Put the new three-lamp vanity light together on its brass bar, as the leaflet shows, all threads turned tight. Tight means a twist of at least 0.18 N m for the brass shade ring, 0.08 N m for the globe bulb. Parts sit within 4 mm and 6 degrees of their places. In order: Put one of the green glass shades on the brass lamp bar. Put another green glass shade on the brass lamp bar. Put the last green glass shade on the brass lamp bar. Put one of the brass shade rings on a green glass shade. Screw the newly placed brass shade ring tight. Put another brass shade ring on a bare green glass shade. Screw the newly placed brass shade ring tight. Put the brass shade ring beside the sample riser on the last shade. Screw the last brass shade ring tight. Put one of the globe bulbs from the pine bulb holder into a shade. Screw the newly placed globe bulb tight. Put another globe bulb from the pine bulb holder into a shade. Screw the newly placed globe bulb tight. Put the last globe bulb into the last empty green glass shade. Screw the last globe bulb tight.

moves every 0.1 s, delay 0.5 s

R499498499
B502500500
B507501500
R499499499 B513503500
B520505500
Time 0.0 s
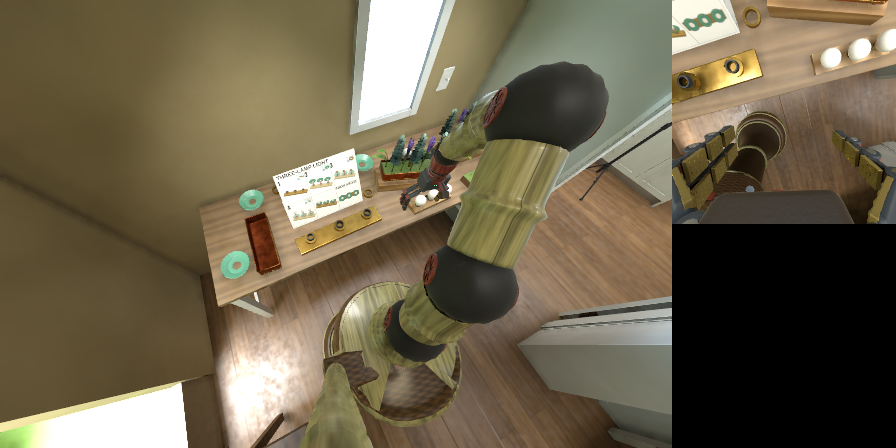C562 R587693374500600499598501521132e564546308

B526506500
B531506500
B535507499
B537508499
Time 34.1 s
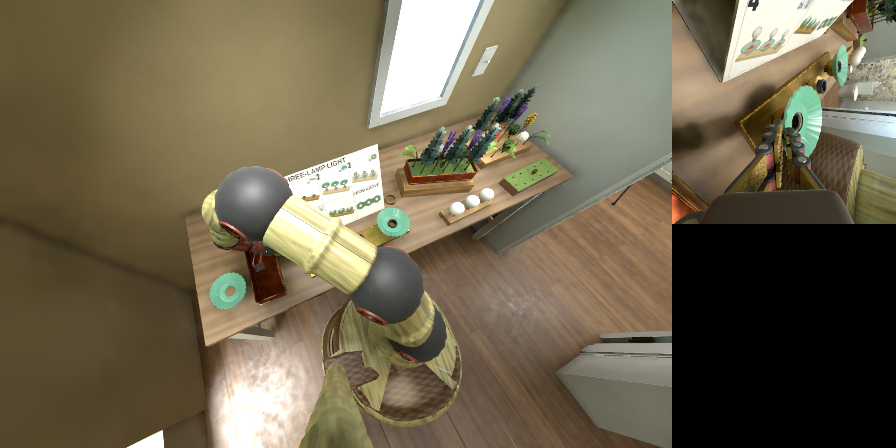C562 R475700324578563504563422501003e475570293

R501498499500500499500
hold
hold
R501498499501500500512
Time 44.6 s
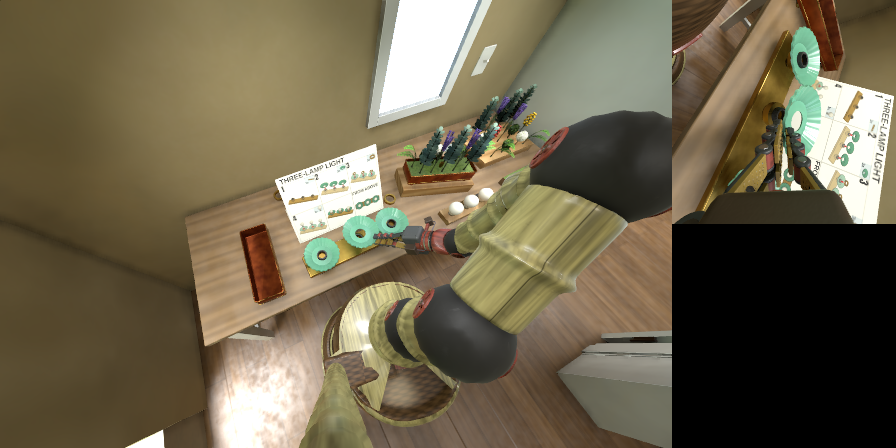C562 R541689334433565536443424530004e569545286

R496518498502500502500
R497517498
R498515499
R499513498501500500500
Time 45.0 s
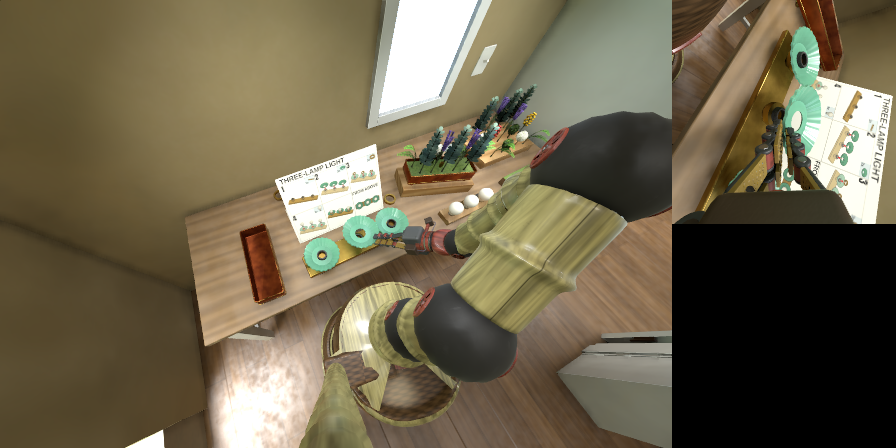C562 R541689335432564536443423530004e570545286

R500510498
R500508498
R499508499
R499505500
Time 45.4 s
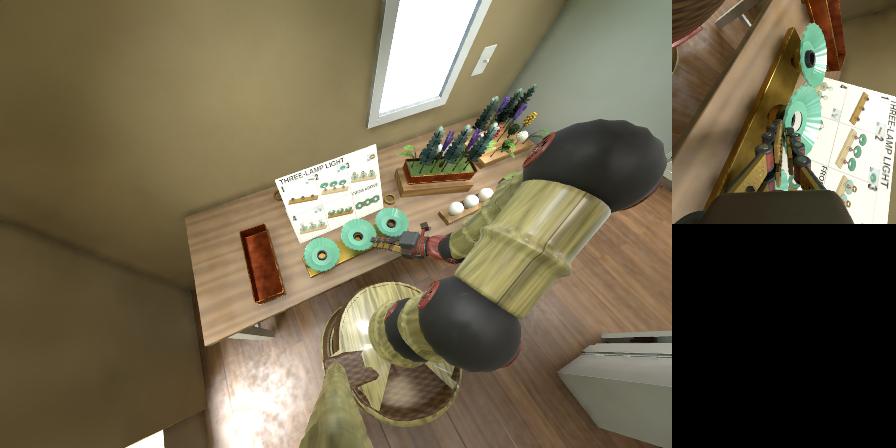C562 R540697334431562537445421528004e575552292

R499501499
hold
hold
R499498499500500500500
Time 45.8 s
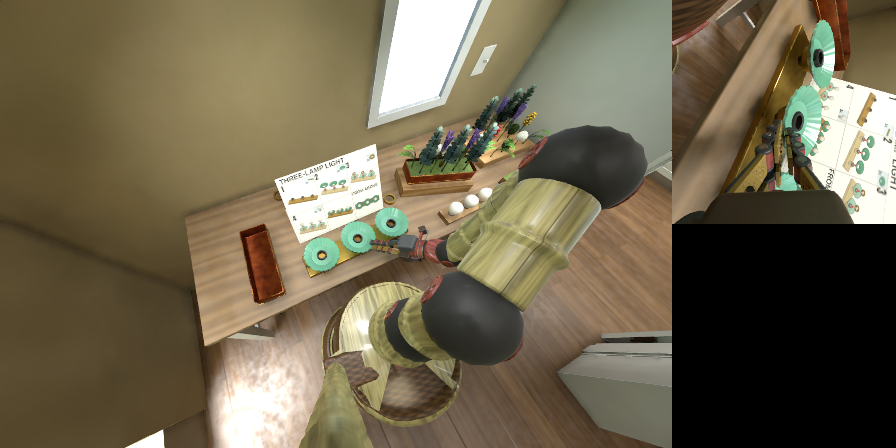C562 R540702334431562538445421528004e578556296

hold
hold
hold
R499499499500500500512
hold
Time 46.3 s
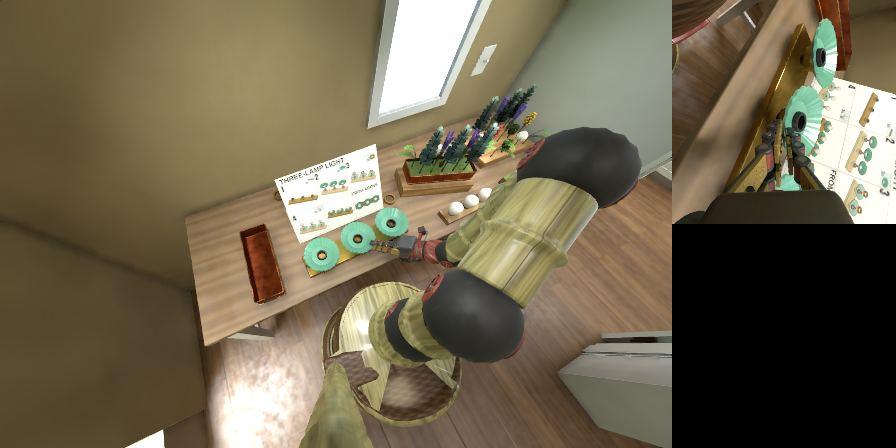C562 R540703334431561538445421527004e579558297

hold
hold
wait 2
R503494497
R510484494500499499500
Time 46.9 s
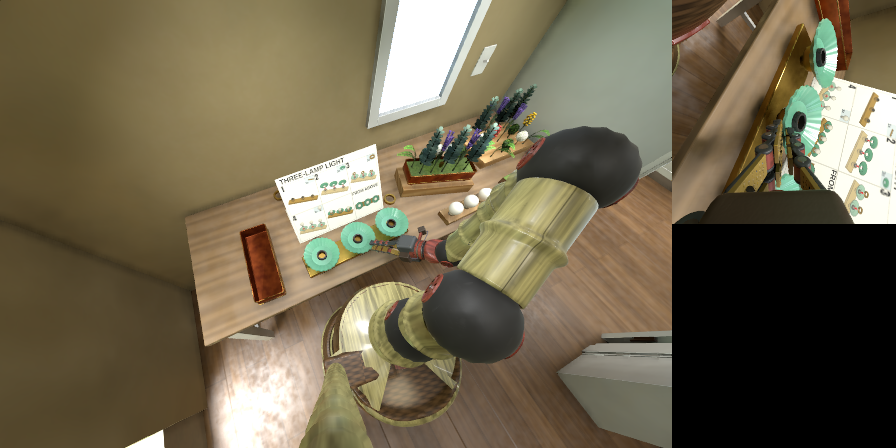C562 R540703334431562537445421528004e579557297

R513470492499495497500
R509456494498489495500
R502446498497484493500
R497442501497482492500
